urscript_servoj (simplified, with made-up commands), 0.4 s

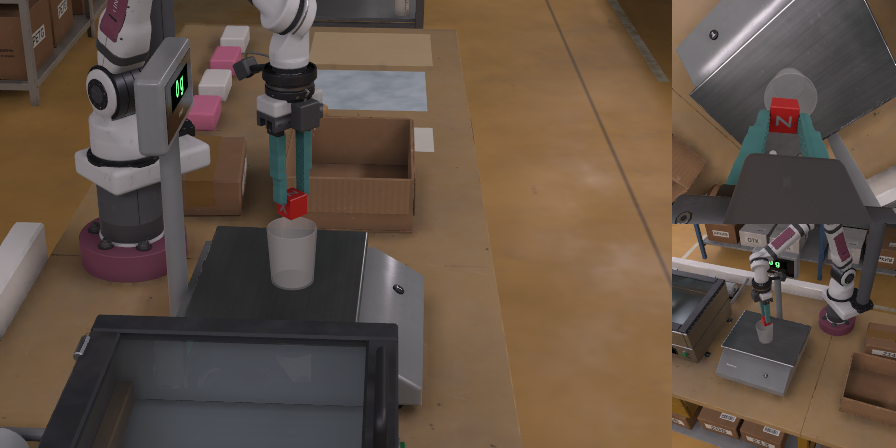R joints -5 13 103 -21 76 -17, 361 32 1096, 0 1 -100, 0 -100 -1, 29. Camera 1400 -836 1726, -66 60 -45, 67 74 1
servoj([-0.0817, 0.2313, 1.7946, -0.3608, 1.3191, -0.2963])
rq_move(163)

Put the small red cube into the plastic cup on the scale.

servoj([-0.0680, 0.2588, 1.7692, -0.3709, 1.3132, -0.3026])
rq_move(195)
